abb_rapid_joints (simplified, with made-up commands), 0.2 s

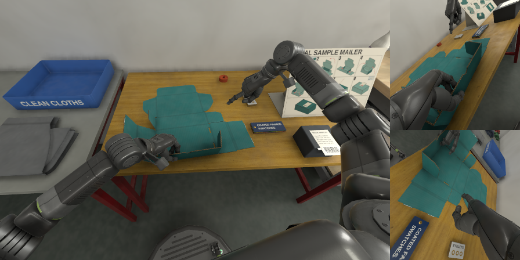R joints 60 56 -42 74 84 -86 -65, 526 -421 115, 5 -27 -96, 33 91 -24, 0, tips 32 81 91, 27 143 96, 5 40 64, -9 37 59, -21 37 55. L joints 45 26 -62 112 40 -63 27, 406 -44 38, -5 -19 -98, -70 71 -11, 0, tips 30 -43 120, 24 -56 121, 3 -39 103, -12 -105 122, -28 -103 103. Torso joints 268. Base. Head -17 48. Camera 96 -26 572, 59 -20 -78, -30 -95 2
T_ROB_R: MoveAbsJ [60.3,56.1,-42.0,73.9,84.4,-85.7,-65.1], v10, fine, tool0;
T_ROB_R: g_MoveTo 0.0;
T_ROB_R: Set_thumb [31.7,81.4,90.7];
T_ROB_R: Set_index [26.5,143.3,96.5];
T_ROB_R: Set_middle [5.4,40.0,63.7];
T_ROB_R: Set_ring [-9.4,37.1,59.1];
T_ROB_R: Set_little [-20.9,37.5,54.5];
T_ROB_L: MoveAbsJ [44.7,25.6,-61.7,111.9,40.2,-62.9,27.5], v10, fine, tool0;
T_ROB_L: g_MoveTo 0.0;
T_ROB_L: Set_thumb [30.4,-43.3,120.0];
T_ROB_L: Set_index [23.9,-55.6,121.0];
T_ROB_L: Set_middle [3.0,-38.7,103.2];
T_ROB_L: Set_ring [-12.4,-104.5,122.0];
T_ROB_L: Set_little [-28.1,-102.6,103.3];
Set_torso [267.8];
Set_base [0.0,0.0,0.0];
Set_head [-17.4,47.8];

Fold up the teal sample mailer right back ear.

T_ROB_R: MoveAbsJ [61.7,53.0,-41.3,64.4,84.4,-83.6,-72.1], v200, fine, tool0;
T_ROB_R: Set_thumb [31.5,81.7,90.1];
T_ROB_R: Set_index [26.5,143.7,96.1];
T_ROB_R: Set_middle [5.4,40.1,64.3];
T_ROB_R: Set_ring [-9.5,37.2,59.1];
T_ROB_R: Set_little [-20.6,37.5,54.4];
T_ROB_L: MoveAbsJ [44.4,25.7,-61.8,111.7,40.1,-62.8,27.6], v20, fine, tool0;
T_ROB_L: Set_thumb [23.1,-72.5,102.3];
T_ROB_L: Set_index [21.5,-43.9,115.2];
T_ROB_L: Set_middle [1.1,-33.1,99.1];
T_ROB_L: Set_ring [-12.3,-104.5,122.0];
T_ROB_L: Set_little [-28.2,-103.0,103.0];
Set_base [0.0,-0.1,0.0];
Set_head [-17.3,47.8];
